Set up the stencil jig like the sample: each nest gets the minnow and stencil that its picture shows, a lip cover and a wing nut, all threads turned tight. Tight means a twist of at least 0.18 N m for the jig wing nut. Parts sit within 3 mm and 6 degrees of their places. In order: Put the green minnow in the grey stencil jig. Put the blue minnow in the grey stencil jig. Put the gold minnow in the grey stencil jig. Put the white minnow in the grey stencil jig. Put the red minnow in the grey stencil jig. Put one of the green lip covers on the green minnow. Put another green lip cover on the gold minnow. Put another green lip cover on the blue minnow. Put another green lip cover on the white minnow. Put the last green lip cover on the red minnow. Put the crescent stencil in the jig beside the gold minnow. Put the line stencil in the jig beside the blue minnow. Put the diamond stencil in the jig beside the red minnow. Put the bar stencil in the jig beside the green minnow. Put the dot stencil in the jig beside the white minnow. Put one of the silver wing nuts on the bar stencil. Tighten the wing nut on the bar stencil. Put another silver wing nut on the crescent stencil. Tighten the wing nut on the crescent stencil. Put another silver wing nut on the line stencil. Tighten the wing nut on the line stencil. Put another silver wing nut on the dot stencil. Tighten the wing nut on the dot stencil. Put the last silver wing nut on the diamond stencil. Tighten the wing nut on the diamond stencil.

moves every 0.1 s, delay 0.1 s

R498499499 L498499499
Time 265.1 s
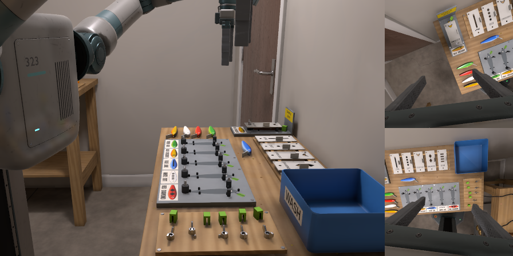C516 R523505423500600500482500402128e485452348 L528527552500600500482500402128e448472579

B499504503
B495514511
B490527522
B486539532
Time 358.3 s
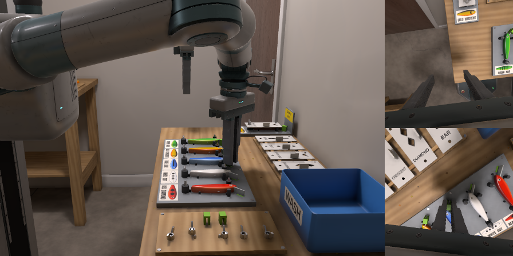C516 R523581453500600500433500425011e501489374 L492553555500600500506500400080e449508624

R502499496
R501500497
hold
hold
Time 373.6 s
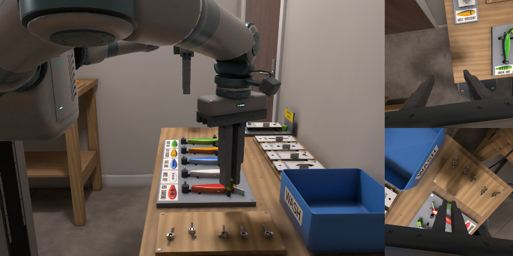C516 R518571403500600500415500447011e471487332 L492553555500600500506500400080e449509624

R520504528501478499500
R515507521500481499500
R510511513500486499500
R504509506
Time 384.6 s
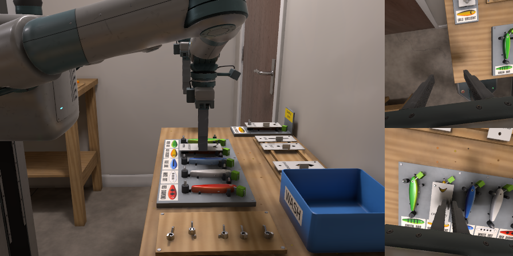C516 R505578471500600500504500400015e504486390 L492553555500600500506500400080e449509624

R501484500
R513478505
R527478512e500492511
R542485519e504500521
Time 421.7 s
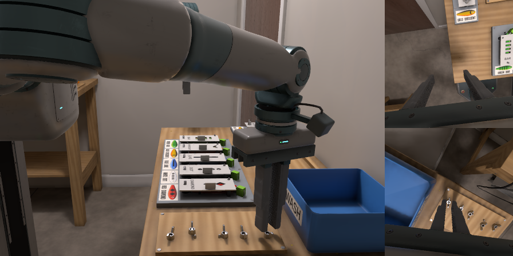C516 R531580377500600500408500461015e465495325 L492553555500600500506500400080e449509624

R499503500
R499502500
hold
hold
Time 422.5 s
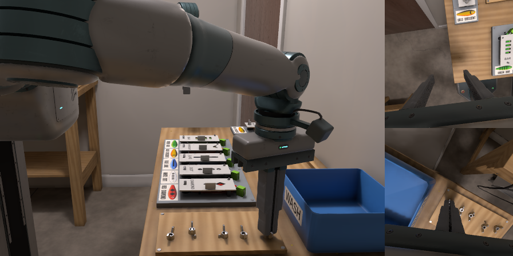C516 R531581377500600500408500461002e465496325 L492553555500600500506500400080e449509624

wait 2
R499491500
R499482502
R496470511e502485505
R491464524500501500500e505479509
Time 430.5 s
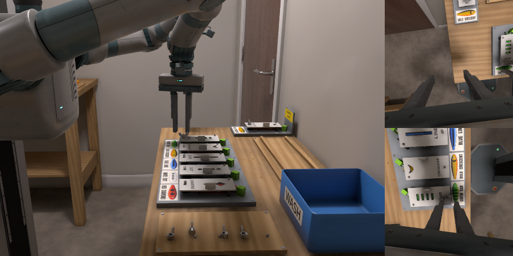C516 R489575500500600500401500515027e502474424 L492553555500600500506500400080e449508624

R496499469500491500500
R490499476500491500500
R486499486500492500500
R481499495499492500500
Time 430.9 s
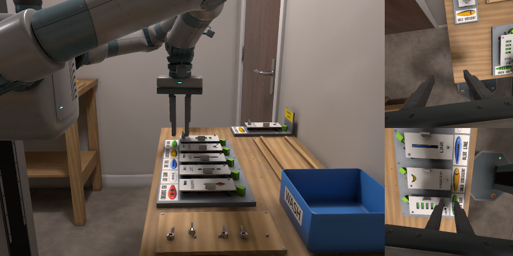C516 R488575492500600501400500505028e502474415 L492553555500600500506500400080e449508624

R480500499499492500500e498497507
R483500508500491500500
R488499516500491500500
R494499523500491501500
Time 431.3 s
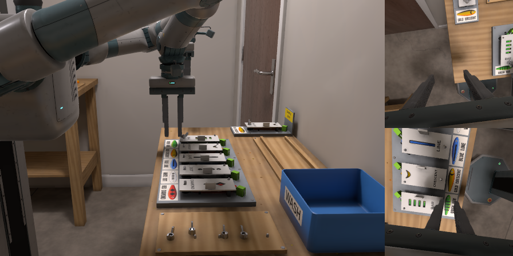C516 R483575492501600500400501495027e502473417 L492553555500600500506500400080e449509624

R497499526500491501500
R503500520500491500500
R510500511500492500500
R516499504501492500500
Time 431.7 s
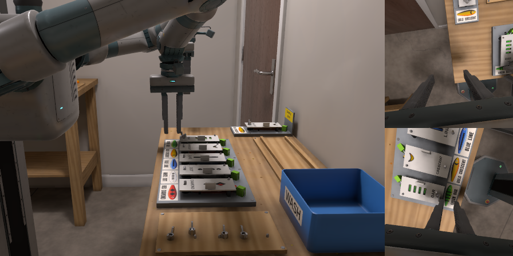C516 R483575500500600499401500485027e502475424 L492553555500600500506500400080e449509624

R518499500501492500500
R517499492501491499500
R513500482500491499500
R509500474500491500500
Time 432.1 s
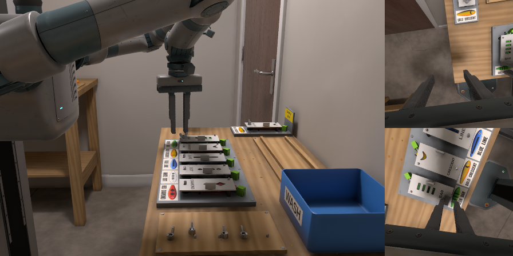C516 R488575500500600500403500476027e503477422 L492553555500600500506500400080e449509624

R507499470500492500500e502500472
R499499473500492500500
R492499481500492500500
R485499488500492500500
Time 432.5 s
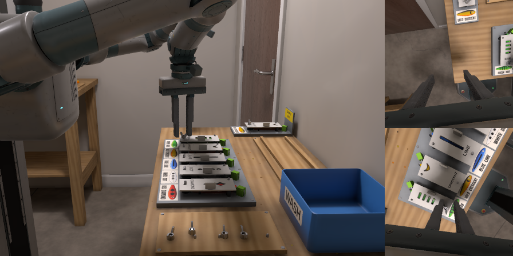C516 R490575491500600501406500466027e504477414 L492553555500600500506500400080e449508624

R482499493499491500500
R481499502499491500500
R482500511500491500500
R485500519500492500500
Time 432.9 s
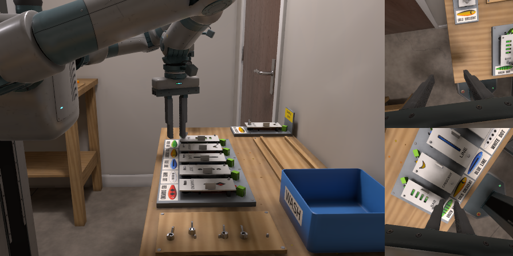C516 R485575490500600500410500457027e503476412 L492553555500600500506500400080e449508624

R487500523500492500500
R495499520500492500500
R505499515500491500500
R512499510501491500500
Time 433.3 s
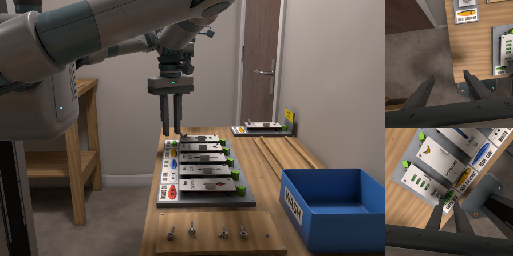C516 R482575497500600499414500449027e503477420 L492553555500600500506500400080e449508624

R516499507501491500500
R518499499501491500500
R518500488500492500500
R518500479500492500500e503504476
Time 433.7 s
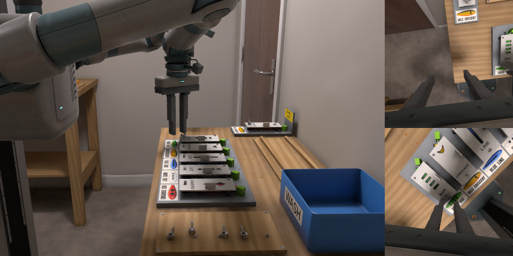C516 R487575498500600500420500440027e504480421 L492553555500600500506500400080e449508624

R518500475500492499500e502502475
R510499476500492499500e501501478
R499499480500491500500e500500483
R490499483500491500500
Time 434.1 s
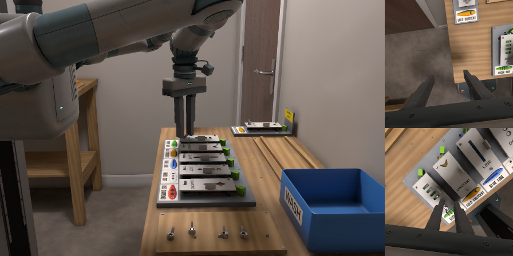C516 R492575491500600500426500433027e505480413 L492553555500600500506500400080e449508624

R486499486500491500500
R482499494499492500500
R479499504499492500500
R478500513500491500500
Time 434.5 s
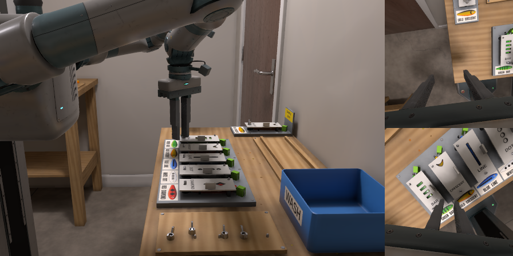C516 R488575488500600500433500426027e505480409 L492553555500600500506500400080e449509624

R479500517500491500500
R487500517500491500500
R498499515500492500500
R507499514500492500500
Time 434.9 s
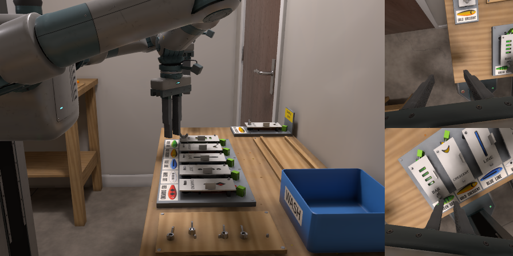C516 R483576493501600500441500420027e504480416 L492553555500600500506500400080e449509624

R511499513501492500500
R516499506501491500500
R520499498501492500500
R517499495500494500500
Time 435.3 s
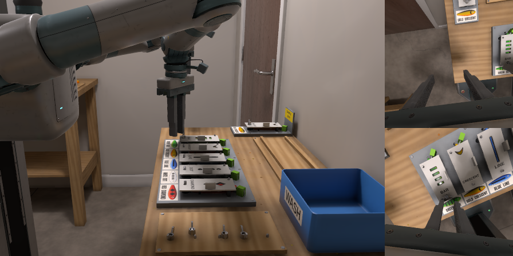C516 R487576497500600500449500414027e505482419 L492553555500600500506500400080e449509624

R512500497
hold
hold
hold
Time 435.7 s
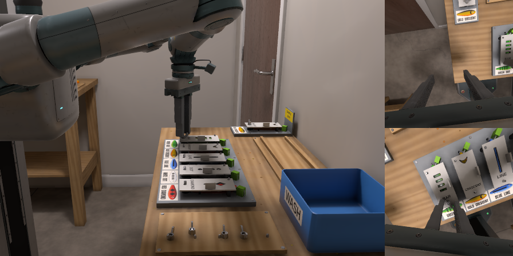C516 R491576496500600500452500412027e505483416 L492553555500600500506500400080e449509624

hold
hold
hold
R499499499500500500493
hold
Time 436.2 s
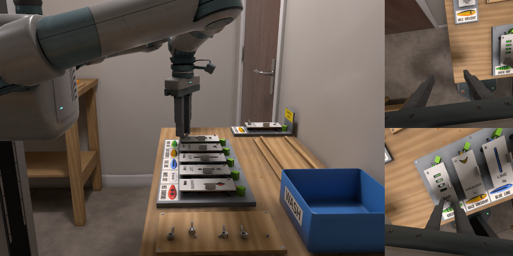C516 R491576496500600500452500412027e505483417 L492553555500600500506500400080e449509624

R499499499500500500493
hold
R499499499501500500494
hold
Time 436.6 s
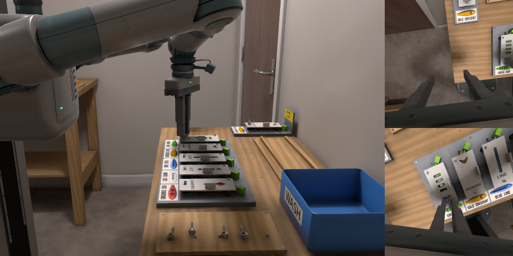C516 R491576496500600500452500412016e505483417 L492553555500600500506500400080e449509624

R499499499500500500497
hold
R499499499500500500497
hold
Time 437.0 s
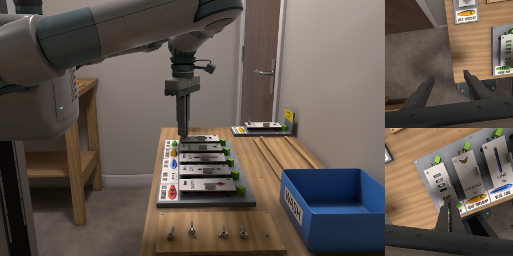C516 R491576496500600500452500412004e505483416 L492553555500600500506500400080e449509624

R499499499500511499500
R499499499500530500500e497491504
R499499499500547500500
R499499499500558500504
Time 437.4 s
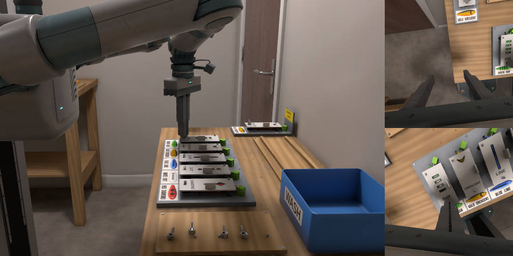C516 R491576496500600500442500418002e505482417 L492553555500600500506500400080e449509624

R499499499500561500500
R499499499500563500500
R499499499500553500500e495487505
R498499499500534500500
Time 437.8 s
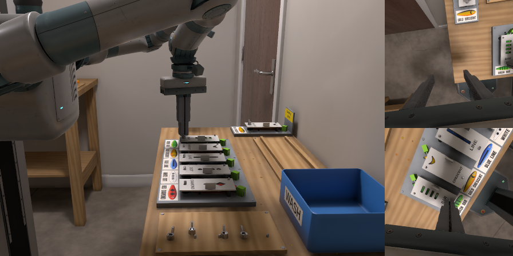C516 R491576496500600500404500472002e504478418 L492553555500600500506500400080e449509624

hold
hold
R498499499500503500500
hold
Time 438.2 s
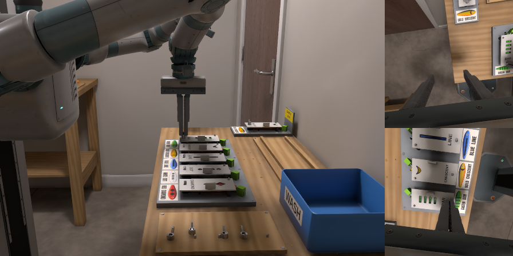C516 R491576496500600500400500499003e502475419 L492553555500600500506500400080e449508624

hold
R498499499500501500513
hold
hold
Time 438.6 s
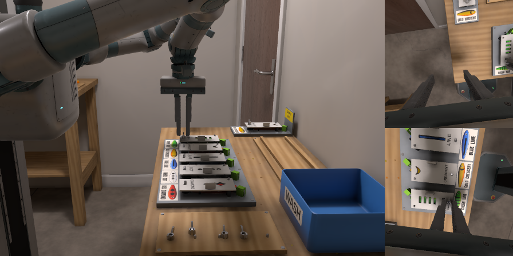C516 R491576496500600500400500500016e502475419 L492553555500600500506500400080e449508624

hold
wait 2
R499490499
R499482495
R499481479500502500500
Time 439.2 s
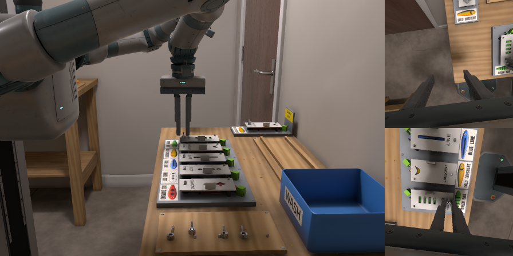C516 R491575496500600500400500501016e502475419 L492553555500600500506500400080e449509624

R498487458500503500500
R498493440500504500500
R498496430500505500500e493493434
R498498426500505500500e489495430
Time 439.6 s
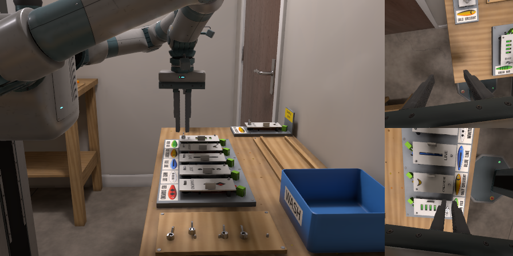C516 R491570486500600500400500504016e501471408 L492553555500600500506500400080e449509624

R497499426500505500500e485497428
R497499425499505500500e482502427
R497499425499506500500e477503426
R497500424499506500500e472506425
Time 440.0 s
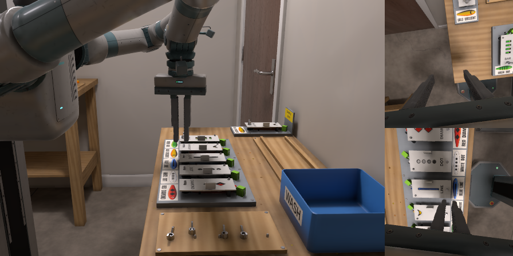C516 R490570462500600501400500509016e497469383 L492553555500600500506500400080e449509624

R497500425500505500500e466507424
R496500424499505501500
R497499425499505501500
R497499425499505500500
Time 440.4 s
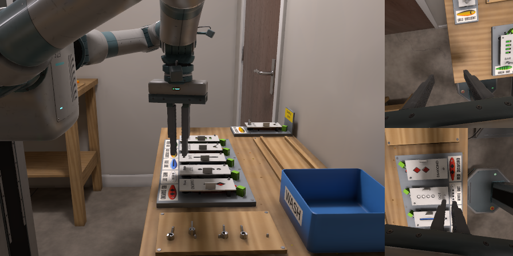C516 R490570437500600501401500516016e486472357 L492553555500600500506500400080e449509624

R497499425499505500500e446521430
R497500425499505500500e441523434
R497500425499506500500e437526438
R498500425499505500500e436537443
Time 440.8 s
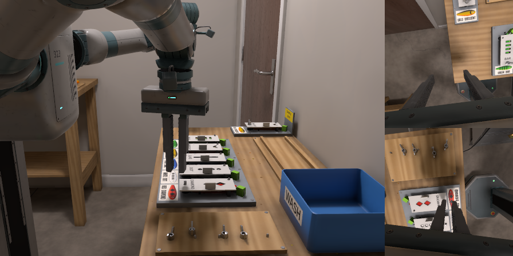C516 R490570412500600501402500521016e468479333 L492553555500600500506500400080e449509624

R498500425499505500500e435543449
R498504427499505500500
R497509433499505500500
R498515451499504500500
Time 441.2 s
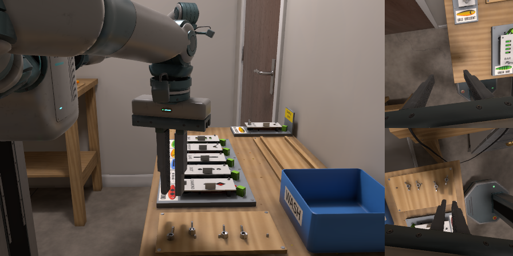C516 R489571388500600501404500527016e446492315 L492553555500600500506500400080e449509624

R499519471499503500500
R500515487
hold
hold
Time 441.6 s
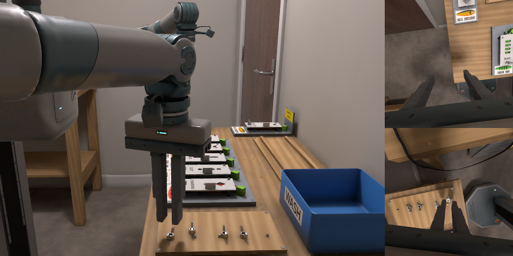C516 R489576375500600501405500531016e436501309 L492553555500600500506500400080e449509624

hold
hold
hold
hold
